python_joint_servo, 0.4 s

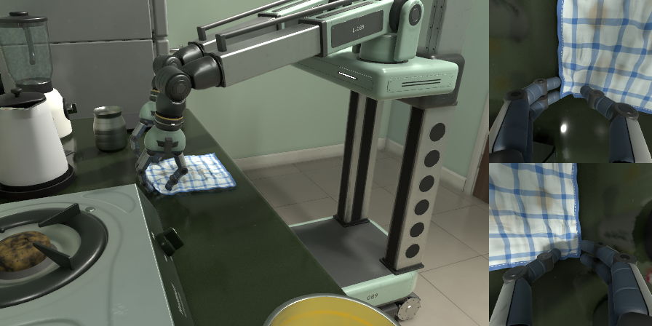R joints -23 79 269 5 -58 20, 753 142 28, 32 21 -92, 95 -2 32, 28, tips 0 -23 145, 12 22 146, -12 22 147. L joints 14 80 268 8 -71 -17, 754 317 27, 19 -8 -98, -98 1 -19, 28, tips 0 23 145, 12 -22 147, -12 -22 147. Torso joints 692. Camera 861 1181 462, -32 -86 -41, -94 35 0
right.servo_j([-0.394, 1.386, 0.269, 0.088, -1.004, 0.341])
right.gripper.move(0.028)
right.move_thumb(0.000, -0.023, 0.145)
right.move_index(0.012, 0.022, 0.146)
right.move_middle(-0.012, 0.022, 0.147)
left.servo_j([0.249, 1.403, 0.268, 0.134, -1.244, -0.301])
left.gripper.move(0.028)
left.move_thumb(0.000, 0.023, 0.145)
left.move_index(0.012, -0.022, 0.147)
left.move_middle(-0.012, -0.022, 0.147)
torso.move(0.692)

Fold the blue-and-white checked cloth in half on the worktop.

right.servo_j([-0.384, 1.390, 0.267, 0.110, -0.987, 0.320])
right.move_middle(-0.012, 0.022, 0.146)
left.servo_j([0.251, 1.410, 0.266, 0.141, -1.228, -0.307])
